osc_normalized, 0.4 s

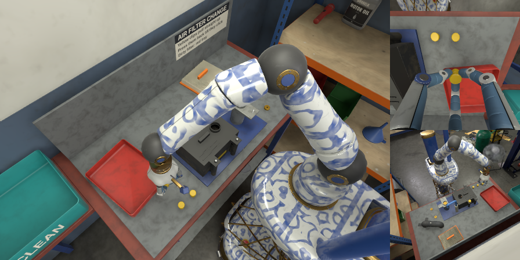R 417 317 956, 2 -1 -100, 49 87 0, 15, tips 0 -14 146, 14 9 146, -13 8 147. Base. Camera 160 459 1725, 36 -39 -85, -73 -69 1

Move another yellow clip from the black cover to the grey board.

[-0.280, 0.361, -0.334, -0.011, -0.004, -0.001, 1.00, 0.000, 0.000, 0.000, -0.007, -0.005, -0.003, 0.006, -0.008, -0.006, 0.000, 0.000, 0.000]
